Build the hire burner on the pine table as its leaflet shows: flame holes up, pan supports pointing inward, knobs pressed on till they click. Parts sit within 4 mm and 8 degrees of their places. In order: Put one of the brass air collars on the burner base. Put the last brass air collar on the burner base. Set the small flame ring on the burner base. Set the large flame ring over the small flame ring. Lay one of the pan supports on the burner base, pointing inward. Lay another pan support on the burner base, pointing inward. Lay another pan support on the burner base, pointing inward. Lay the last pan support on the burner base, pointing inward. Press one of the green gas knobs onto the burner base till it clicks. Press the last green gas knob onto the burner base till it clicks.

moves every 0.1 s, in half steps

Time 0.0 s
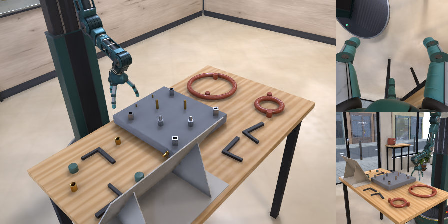C535 R429710589500600500567500426148t500416653i573542653m427542653e400626620

hold
R500492500498500497500t500506500i495497500m505497500
R502480499493500493500t500512500i490494500m510494500
R501472487484490486500t500511500i490494500m510494500
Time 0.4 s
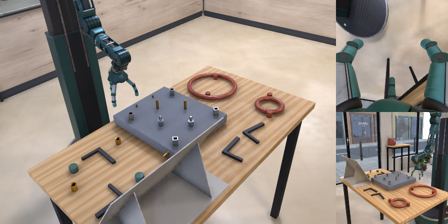C535 R429708589502600498567497426139t500422653i568539653m432539653e398626623

R503468470477478479500t500509500i491495500m509495500
R503466451478464480500t500506500i491495500m509495500
R503462437485452488500t500505500i491495500m509495500
R504458427492444498500t500505500i491495500m509495500
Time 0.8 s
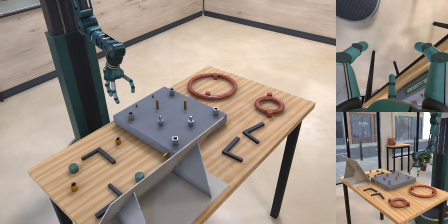C535 R430700578518598488584478450112t500433653i555532653m445532653e394627627

R506454423497442502500t500507500i491495500m509495500
R506450423500444507500t500508500i490495500m509495500
R504446424501444509500t500508500i490494500m510494500
R504440424505444511500t500508500i490494500m510494500
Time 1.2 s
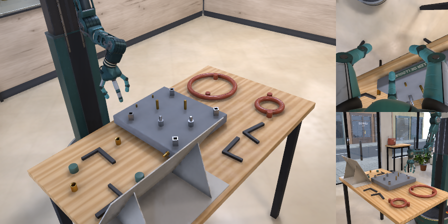C535 R432691564518598494597481483093t500441653i545526653m454526653e400625617

R505434421508446514500t500508500i490494500m510494500
R506428419510446515500t500508500i490494500m510494500
R507426418511446514500t500508500i489494500m511494500
R506430426510452513500t500511500i489494500m511494500
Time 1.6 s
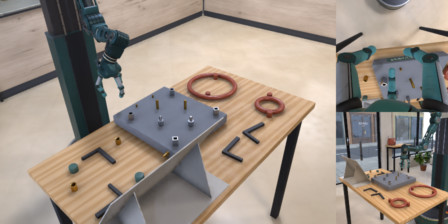C535 R433674545507599508597491525064t500452653i532518653m468518653e409618602

R505442440509460511500t500512500i490494500m511494500
R503462463504474507500t500513500i495497500m505497500
R499482484501488502500t500513499i496498499m504498499
R499496498t500502499i497498499m503498499
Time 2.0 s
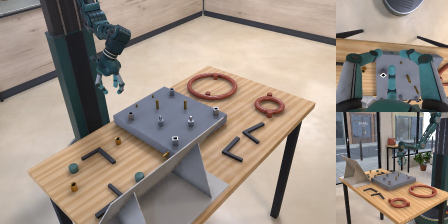C535 R433668539502599512592494540042t500468653i524514653m476514653e413613594

Rt500508497i487492495m513492495
Rt500503500i499500500m501500500
Rt500503501
Rt500502501 B501500500
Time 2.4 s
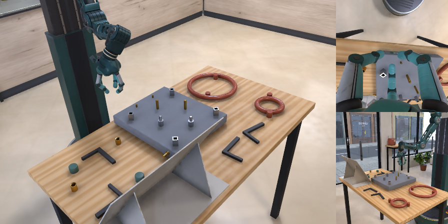C535 R433668539502599511592494539036t500471652i521512652m479512652e413613595

Rt500503499i496498499m504498499 B510500501
Rt500511496i485491493m515491493 B525500502
Rt500501500i501501500m499501500 B541500504
R508506490501500502500 B552500505
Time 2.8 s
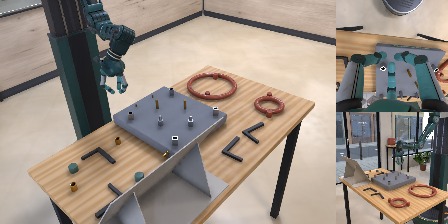C535 R441667531502599511591494540023t500477651i516509650m484509650e419613588

Rm490506504 B556500505
Rt500498501i505503502 B554500505
B545500505
B531500504
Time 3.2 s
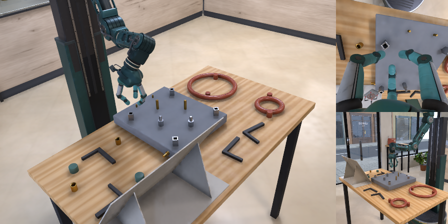C535 R458669515501599512591494541036t500473652i523513652m477513652e435613573

R492494510 B514500500
B509500491
B517500475
B532499457
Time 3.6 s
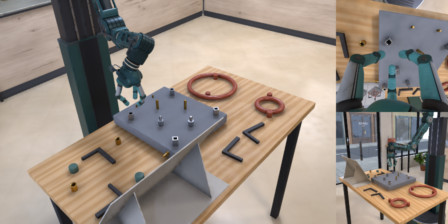C535 R456667511502599511593494538037t500473652i523513653m477513652e438613567

R505506490 B544498443
B552497434
R504506488 B555497430
R496500498 B555497431
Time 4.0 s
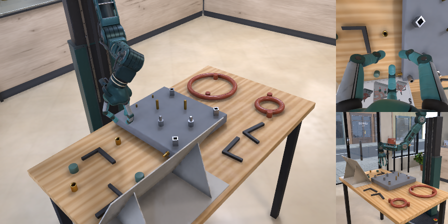C535 R448668482503599511598494519037t500473652i523513653m477513652e439613545

B549497438
B540498448
B528499464
R502498503 B515499482
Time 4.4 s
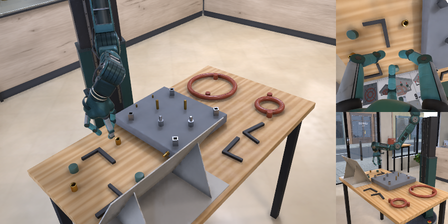C535 R437668465505599511600494506037t500473652i523513653m477513652e437613526

R503498505
R503496508
hold
hold
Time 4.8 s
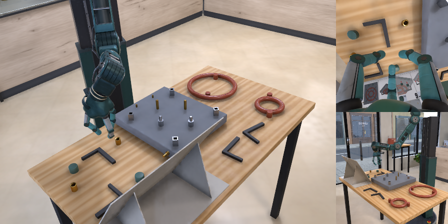C535 R437667466505599510600494506037t500473652i523513653m477513652e437613525

hold
hold
hold
hold
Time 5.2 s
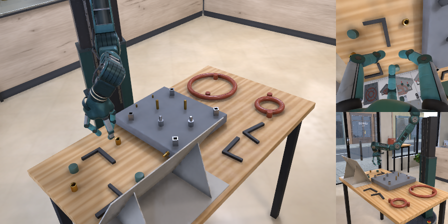C535 R437668465505599510600494506037t500473652i523513653m477513652e437613525

hold
hold
R500502500
R501512497e500512500
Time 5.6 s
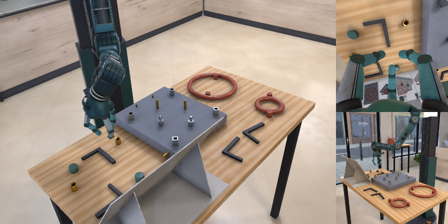C535 R437668466505599510600494506037t500473652i523513653m477513652e437613525

R502528499e500528500
R500544500e500540500
R500552500e500544500
R500554500e500546500
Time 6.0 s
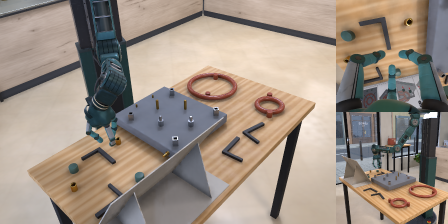C535 R437678465505599510600494506037t500473652i523513653m477513652e437620525

R500548500e500546500
R500544500e500546500
R500544500e500546500
R500538500e500546500
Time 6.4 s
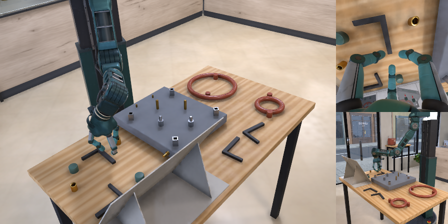C535 R437687465505599510600494506037t500473652i523513653m477513652e437630525

R498524501e500536500
hold
R500500500
hold
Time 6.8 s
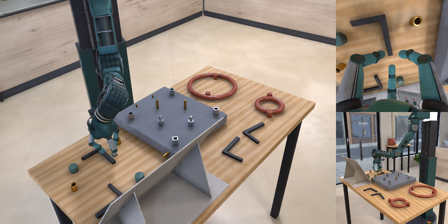C535 R437689465505599510600494506037t500473652i523513653m477513652e437634525

hold
hold
R489498486499488498500
R475496471497474499500
R460492454494460499500
